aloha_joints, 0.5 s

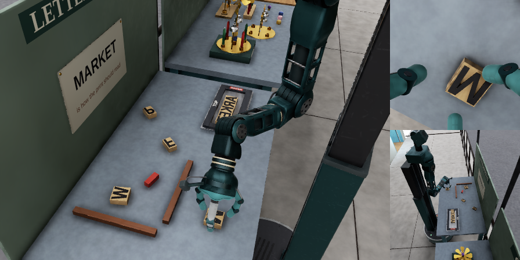R joints -70 -11 113 26 -62 144, 140 313 902, -3 12 -99, 20 -97 -12, 69, tips 0 -43 152, 37 21 152, -37 22 152. Torso joints 811. Base. Camera -52 845 1674, 34 -68 -65, -88 -48 4
[-1.215, -0.193, 1.968, 0.457, -1.087, 2.511, 0.47, 0.000, -0.043, 0.152, 0.037, 0.021, 0.152, -0.037, 0.022, 0.152, 0.811, 0.000, 0.000, 0.000]

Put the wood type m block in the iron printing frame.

[-1.205, -0.194, 1.865, 0.493, -0.998, 2.443, 0.32, 0.000, -0.031, 0.152, 0.026, 0.015, 0.152, -0.027, 0.015, 0.152, 0.811, 0.000, 0.000, 0.000]
